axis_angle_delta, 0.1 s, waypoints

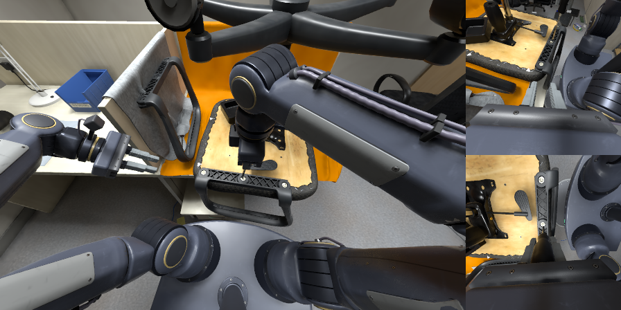R 268 9 238, 10 3 -99, -99 -5 -10, 27. L 244 276 190, 20 -74 -65, -97 -26 0, 26. Base. Head 9 54. Camera 42 12 571, 57 9 -81, 15 -99 0

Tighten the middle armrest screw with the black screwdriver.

right position: 0.1 -0.3 0.0; rotation: 0.94 0.07 0.33 0.8; gripper: 0.0
left position: 0.0 0.0 0.1
base: 0.0 0.0 0.0
head: -0.1 0.0
